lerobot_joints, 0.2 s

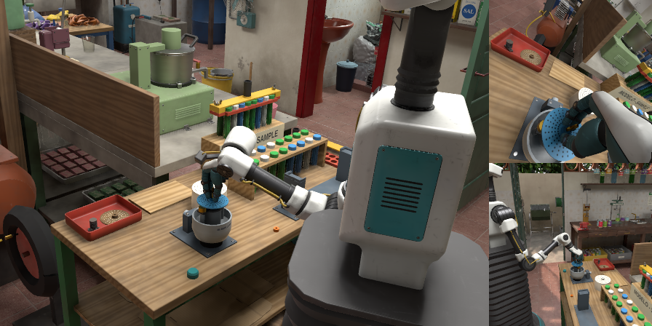R joints 7 17 109 -8 -90 42, 444 -372 160, -2 1 -100, 74 -67 -2, 10, tips 15 34 124, 24 59 125, 6 59 125, -10 43 56, -22 42 51. Torso joints 447. Base. Camera 42 842 881, 23 -87 -43, -96 -28 6
{"j1.pos": 7.5, "j2.pos": 16.6, "j3.pos": 109.0, "j4.pos": -7.7, "j5.pos": -90.0, "j6.pos": 42.3, "grip.pos": 10, "thumb_x.pos": 15.1, "thumb_y.pos": 33.8, "thumb_z.pos": 124.3, "index_x.pos": 24.0, "index_y.pos": 58.7, "index_z.pos": 124.7, "middle_x.pos": 5.9, "middle_y.pos": 58.6, "middle_z.pos": 125.1, "ring_x.pos": -10.1, "ring_y.pos": 42.5, "ring_z.pos": 56.1, "little_x.pos": -22.0, "little_y.pos": 42.3, "little_z.pos": 50.9, "t1.pos": 447.2, "forward.pos": 0.0, "left.pos": 0.0, "turn_left.pos": 0.0}

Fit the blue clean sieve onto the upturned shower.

{"j1.pos": 7.4, "j2.pos": 16.5, "j3.pos": 109.0, "j4.pos": -7.9, "j5.pos": -89.8, "j6.pos": 42.4, "grip.pos": 17, "thumb_x.pos": 15.1, "thumb_y.pos": 29.8, "thumb_z.pos": 124.3, "index_x.pos": 24.0, "index_y.pos": 62.8, "index_z.pos": 124.8, "middle_x.pos": 5.8, "middle_y.pos": 62.7, "middle_z.pos": 125.1, "ring_x.pos": -10.5, "ring_y.pos": 42.0, "ring_z.pos": 56.7, "little_x.pos": -21.6, "little_y.pos": 42.3, "little_z.pos": 50.8, "t1.pos": 447.2, "forward.pos": -0.2, "left.pos": 0.1, "turn_left.pos": 0.0}
